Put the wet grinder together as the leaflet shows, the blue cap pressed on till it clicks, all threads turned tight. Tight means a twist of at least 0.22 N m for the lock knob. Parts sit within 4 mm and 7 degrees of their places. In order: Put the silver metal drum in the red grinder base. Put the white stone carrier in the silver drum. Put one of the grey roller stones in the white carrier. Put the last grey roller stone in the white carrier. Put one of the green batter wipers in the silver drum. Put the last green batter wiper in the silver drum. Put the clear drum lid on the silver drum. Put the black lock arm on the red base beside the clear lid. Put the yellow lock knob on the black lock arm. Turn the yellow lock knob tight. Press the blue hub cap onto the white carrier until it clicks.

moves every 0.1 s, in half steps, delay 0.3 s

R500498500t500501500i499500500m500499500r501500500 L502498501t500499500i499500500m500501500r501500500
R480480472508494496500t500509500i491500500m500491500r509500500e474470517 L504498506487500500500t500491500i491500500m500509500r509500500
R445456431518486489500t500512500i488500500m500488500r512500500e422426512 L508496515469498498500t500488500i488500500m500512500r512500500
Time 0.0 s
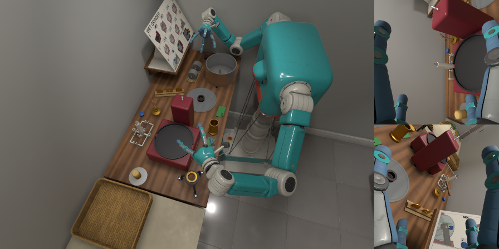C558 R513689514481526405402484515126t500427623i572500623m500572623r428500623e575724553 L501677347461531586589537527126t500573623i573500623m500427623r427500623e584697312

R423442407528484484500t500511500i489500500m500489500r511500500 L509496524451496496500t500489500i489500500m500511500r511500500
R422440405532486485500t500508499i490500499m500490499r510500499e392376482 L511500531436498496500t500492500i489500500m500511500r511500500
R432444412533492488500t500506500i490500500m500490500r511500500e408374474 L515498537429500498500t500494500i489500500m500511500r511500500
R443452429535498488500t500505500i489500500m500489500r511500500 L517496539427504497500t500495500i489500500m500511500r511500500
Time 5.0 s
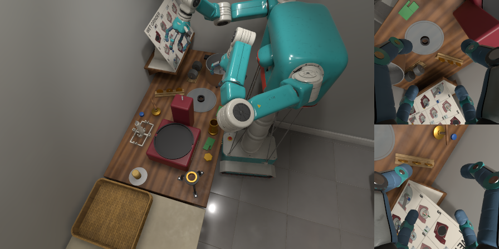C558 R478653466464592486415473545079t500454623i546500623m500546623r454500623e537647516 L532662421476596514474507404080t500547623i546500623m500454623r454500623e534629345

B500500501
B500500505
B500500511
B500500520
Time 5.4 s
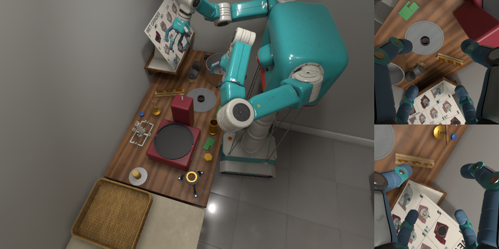C558 R478653466464592486415473545079t500454623i546500623m500546623r454500623e537647516 L532662421476596514474507404080t500547623i546500623m500454623r454500623e534629345

R505496497 L505496497 B500501528
B500502534
R501498498 B500503540
B500504545
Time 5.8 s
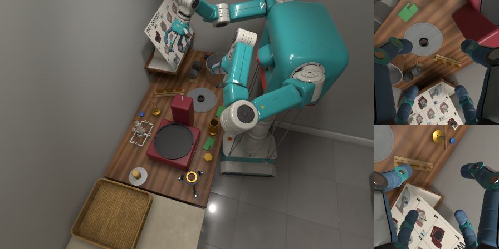C558 R478652458464592483412473540079t500454623i546500623m500546623r454500623e534647512 L535662417475596512480507402080t500547623i546500623m500454623r454500623e539629342

B500506551
R501496498 B500507557
B500510560
B501512565
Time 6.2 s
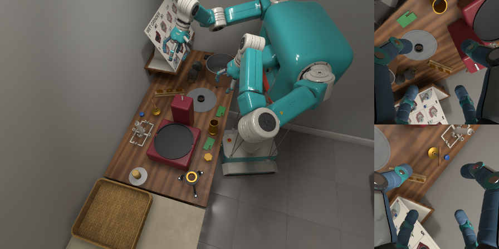C558 R478653442467592479408473529079t500454623i546500623m500546623r454500623e527646502 L539662408474596509492507401080t500547623i546500623m500454623r454500623e555629333

L501498498 B501514570
R501500498 B502516573
B503519576
B504521575
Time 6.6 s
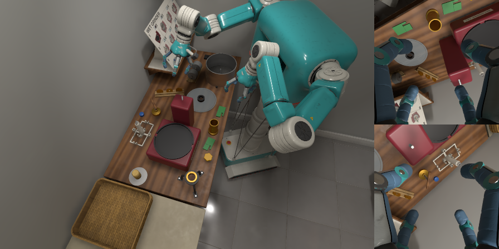C558 R483652414472592472404473508079t500454623i546500623m500546623r454500623e518646485 L551662394473596503514507401080t500547623i546500623m500454623r454500623e579629326

B503524571
B503526572
R502496501 B502529574
R503496497 B502532570
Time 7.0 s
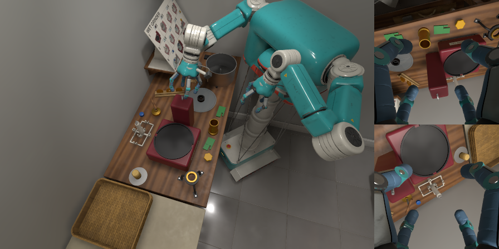C558 R494653386479592467405473486079t500454623i546500623m500546623r454500623e512646461 L564662382473596497536507407080t500547623i546500623m500454623r454500623e610629322

L501498498 B502535569
B502538567
B502541559
B502544553
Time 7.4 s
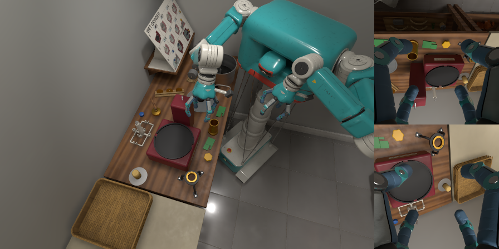C558 R513652358488592463412473462079t500454623i546500623m500546623r454500623e511646435 L581662372474596490559507419080t500547623i546500623m500454623r454500623e642629326

B501546550
B500549545
B500552541
B499554535
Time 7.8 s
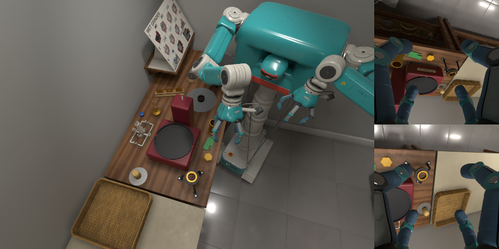C558 R535652336497592461423473442079t500454623i546500623m500546623r454500623e515646411 L598662366477596484576507435080t500547623i546500623m500454623r454500623e668629336

B499556532
B498558527
B498560520
R497498501 B497562516
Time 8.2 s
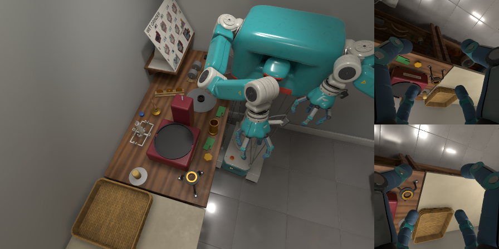C558 R553652324504592461434473430079t500454623i546500623m500546623r454500623e521646394 L611662364481596480586507449080t500547623i546500623m500454623r454500623e685629346

B497563509
B496565504
B496565508
B496564516
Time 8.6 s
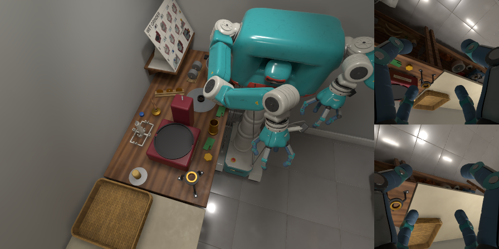C558 R562653319507592462440473425079t500454623i546500623m500546623r454500623e524646386 L616662363482596479590507456080t500547623i546500623m500454623r454500623e692629352

B501564519
B511565510
B524565486
R489504490 B534564478
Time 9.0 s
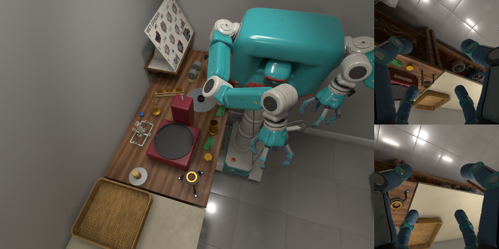C558 R568652318509592462443473422079t500454623i546500623m500546623r454500623e527646383 L620661365483596478591507460080t500547623i546500623m500454623r454500623e696629355

L492500493 B542563477
B550562477
B558561477
B564560477
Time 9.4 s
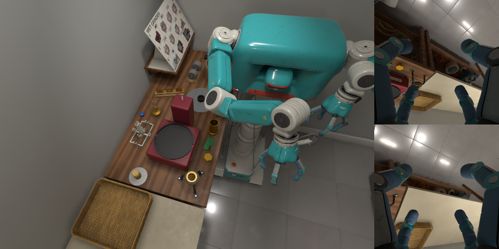C558 R565653300510592462444473422079t500454623i546500623m500546623r454500623e525646368 L617662348483596478592507461080t500547623i546500623m500454623r454500623e694629343

B568559477
B569558477
B569556477
L501496504 B567555477
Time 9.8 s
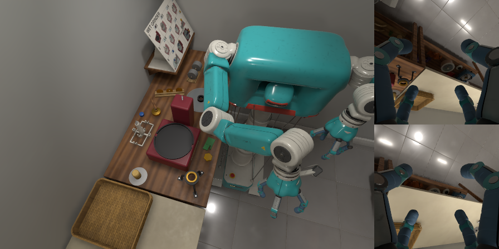C558 R560653274510592462444473421079t500454623i546500623m500546623r454500623e519646343 L611662321483596478592507461080t500547623i546500623m500454623r454500623e688629318

L499496504500502500500 B562554477
B557554477
B549553477
B540552477
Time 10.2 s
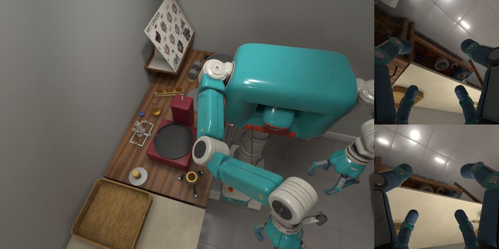C558 R554653247510592462444473421079t500454623i546500623m500546623r454500623e513646316 L605662295483596478592507461080t500547623i546500623m500454623r454500623e682629291

B530552476
B520552476
hold
B504552472
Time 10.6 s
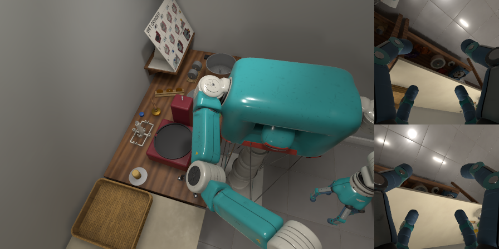C558 R551653234510592462444474421079t500454623i546500623m500546623r454500623e509646299 L602662282483596478592507461080t500547623i546500623m500454623r454500623e678629274

B501550480
B500548491
B501548480
L501498503 B501547470
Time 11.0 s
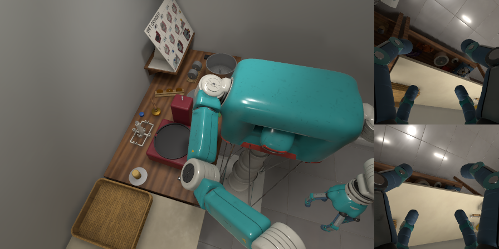C558 R542652235507592461439473425079t500454623i546500623m500546623r454500623e505646303 L596661280482596479589507455080t500547623i546500623m500454623r454500623e672629267

R496496505 B500547456
B499545452
B498543458
R505498497500500500500 B498541450
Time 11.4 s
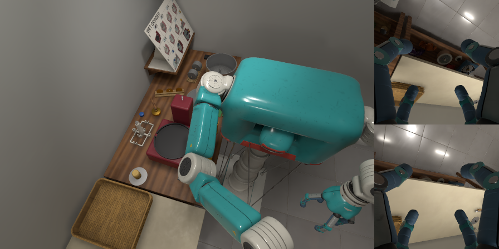C558 R528652242502592461430473433079t500454623i546500623m500546623r454500623e500646311 L587662279479596482583507444080t500547623i546500623m500454623r454500623e663629258

B497539439
R495498503 L495498503 B496537432
B495535429
B494532430
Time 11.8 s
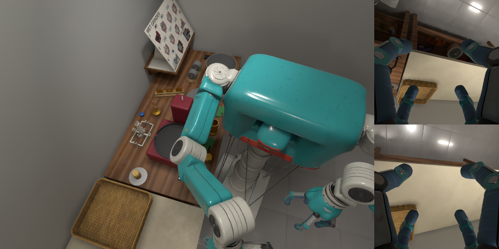C558 R513652250497592461422473443079t500454623i546500623m500546623r454500623e494646325 L577662279477596485574507434080t500547623i546500623m500454623r454500623e646629247

R504496501 L502496501 B494528431
B494525429
B495522425
B496519422
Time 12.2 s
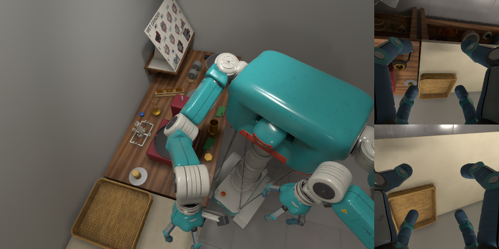C558 R491652271488592462411473463079t500454623i546500623m500546623r454500623e489647348 L559662284474596490557507418080t500547623i546500623m500454623r454500623e619629237

R500498500 B497516421
B497513419
L499498502 B498511418
B499508422
